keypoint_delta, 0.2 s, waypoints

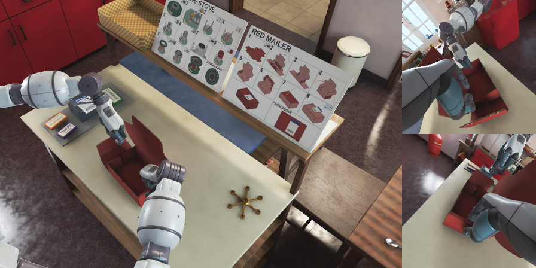R -194 1245 771, 0 100 0, -63 0 78, 0, tips 25 46 152, 28 70 153, 9 56 79. L -350 1149 948, 5 100 -5, -72 6 70, 5, tips 24 -40 133, 27 -76 135, 9 -55 81. Base. Camera 1302, 0 76 65, 100 0 0

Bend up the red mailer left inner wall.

R500501500500501500500501500t506524490i501478490m500500500 L472490529492500510502500499t500504500i500496500m500500507 B500500500
